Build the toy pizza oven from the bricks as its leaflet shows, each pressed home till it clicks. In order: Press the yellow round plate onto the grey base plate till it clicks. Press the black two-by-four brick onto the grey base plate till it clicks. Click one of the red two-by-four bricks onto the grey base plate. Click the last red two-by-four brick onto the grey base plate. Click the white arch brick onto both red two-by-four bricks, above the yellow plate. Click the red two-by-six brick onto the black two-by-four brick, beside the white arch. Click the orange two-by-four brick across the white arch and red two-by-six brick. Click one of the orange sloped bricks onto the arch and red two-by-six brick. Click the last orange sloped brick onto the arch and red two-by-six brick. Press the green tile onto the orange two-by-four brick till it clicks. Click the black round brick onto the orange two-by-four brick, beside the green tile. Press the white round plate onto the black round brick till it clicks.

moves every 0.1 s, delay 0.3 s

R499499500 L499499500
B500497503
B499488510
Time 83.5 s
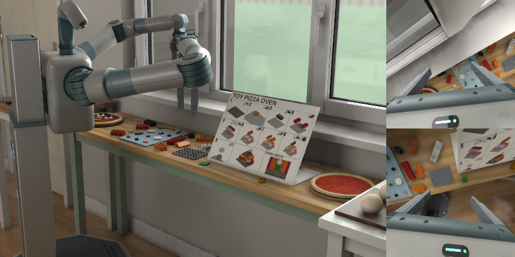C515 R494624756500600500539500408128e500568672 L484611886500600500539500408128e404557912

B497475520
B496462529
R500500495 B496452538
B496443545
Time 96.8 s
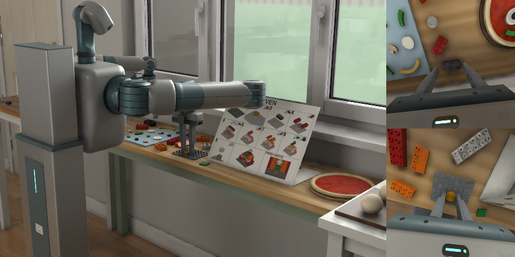C515 R494671770500600500580500440031e551596709 L446663894500600500432500573078e368590858

hold
R500496499500500500500
R501485499
R501479499
R500482499
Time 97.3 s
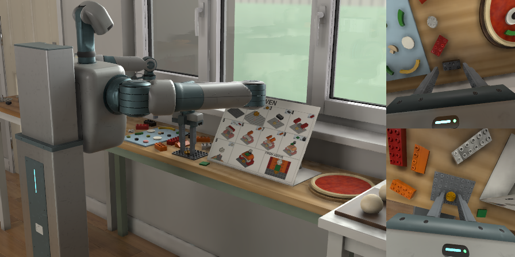C515 R494672770500600500580500440039e552596708 L446663894500600500432500573078e368590858

R500493499500500500474
R500503499
R500509499
R500513499
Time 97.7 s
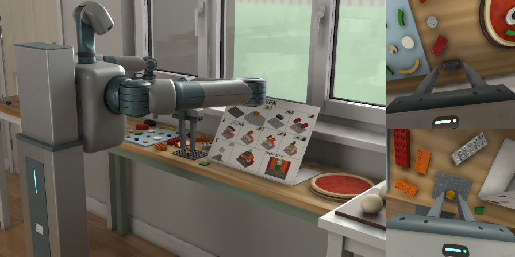C515 R494667770500600500580500440039e552593708 L446663894500600500432500573078e368590858

R499514499
R500513499
R500511499
hold
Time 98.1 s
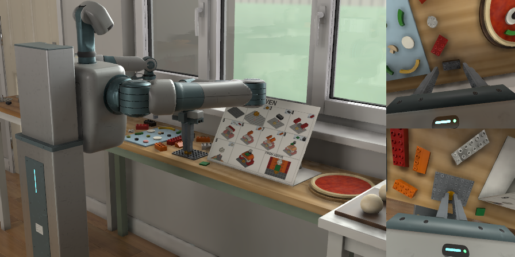C515 R494670770500600500580500440013e552595708 L446663894500600500432500573078e368590858

R500511499
hold
hold
R500493499e500491501 L500510501
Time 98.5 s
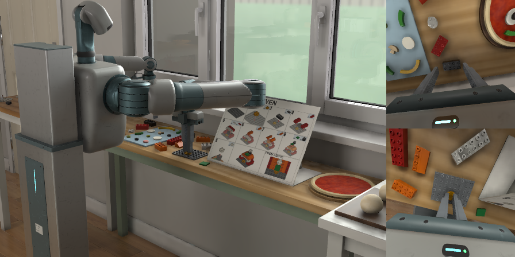C515 R494670770500600500580500440013e552595708 L446663894500600500432500573078e369590858

R503475497e503481495 L500521502
R514460488 L499526502
R527450476 L499520500
R539454465 L499512498
R548459461500500500540 L500507498500500500473
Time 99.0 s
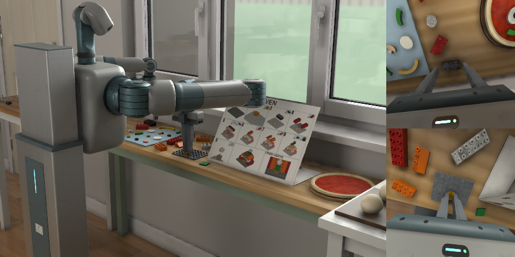C515 R494669770500600500580500440013e552594708 L446666894500600500432500573078e369592858

R552463462500500500540
R554463464500500500540e510482438
R554463465500500500540e507484439
R554462466500500500540e504485442 L499500499
